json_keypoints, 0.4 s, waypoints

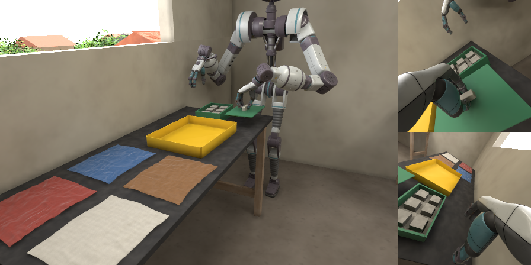R 441 -376 206, 0 0 -100, 100 -9 0, 102, tips 21 -3 153, 30 119 155, 5 119 155. L 553 44 107, 1 0 -100, -6 100 0, 13, tips 22 -43 152, 30 -75 154, 6 -77 153. Base. Camera 2142 700 565, -79 -50 -35, -53 85 -3
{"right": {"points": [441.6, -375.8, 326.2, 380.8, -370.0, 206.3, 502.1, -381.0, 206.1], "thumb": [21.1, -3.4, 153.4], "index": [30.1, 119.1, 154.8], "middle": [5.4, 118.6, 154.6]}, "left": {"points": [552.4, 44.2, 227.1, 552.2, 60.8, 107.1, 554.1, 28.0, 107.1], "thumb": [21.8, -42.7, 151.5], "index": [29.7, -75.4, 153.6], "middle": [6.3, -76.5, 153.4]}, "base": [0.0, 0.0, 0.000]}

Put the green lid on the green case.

{"right": {"points": [441.3, -375.7, 326.1, 380.4, -370.0, 206.2, 501.8, -381.0, 206.0], "thumb": [21.3, -2.8, 153.5], "index": [30.0, 119.0, 154.7], "middle": [5.5, 118.8, 154.6]}, "left": {"points": [550.6, 17.0, 257.6, 550.4, 27.1, 137.6, 551.5, 7.1, 137.6], "thumb": [23.8, -60.7, 145.5], "index": [29.0, -63.5, 149.4], "middle": [6.5, -70.6, 151.1]}, "base": [-0.1, -0.1, 0.000]}
